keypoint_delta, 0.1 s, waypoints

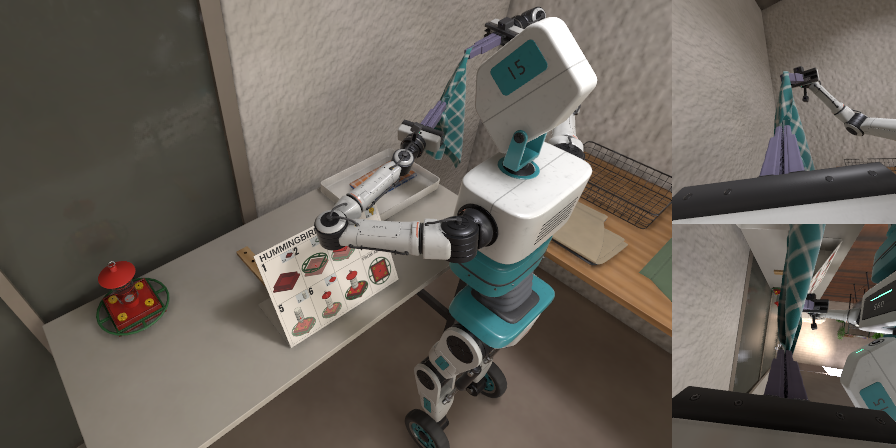R 405 528 1304, -84 21 -51, 52 0 -86, 2. L 325 663 1224, 53 -24 81, 83 0 -55, 3. Base. Camera 1120, 0 69 72, 100 0 0

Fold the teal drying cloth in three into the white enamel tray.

R501501499501498499496498506 L498499499496501504503501499 B500500500
